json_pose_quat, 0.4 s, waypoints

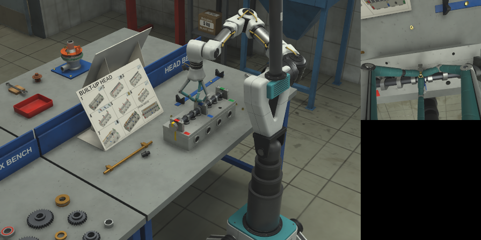R 404 42 119, 0 0 -100, -54 -84 0, 8, tips 0 -10 168, 8 5 168, -9 6 168. Base. Camera -990 1597 1388, 58 -60 -54, -73 -69 -2
{"arm": {"position": [0.404, 0.042, 0.119], "rotation": [0.002, 0.959, -0.284, 0.001], "gripper": 0.008, "thumb": [0.000, -0.010, 0.168], "index": [0.008, 0.005, 0.168], "middle": [-0.009, 0.006, 0.168]}, "base": [0.000, 0.000, 0.000]}

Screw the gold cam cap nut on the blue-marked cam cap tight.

{"arm": {"position": [0.404, 0.041, 0.119], "rotation": [0.001, 0.963, -0.271, 0.001], "gripper": 0.000, "thumb": [0.000, -0.002, 0.163], "index": [0.000, 0.000, 0.163], "middle": [-0.001, 0.000, 0.163]}}
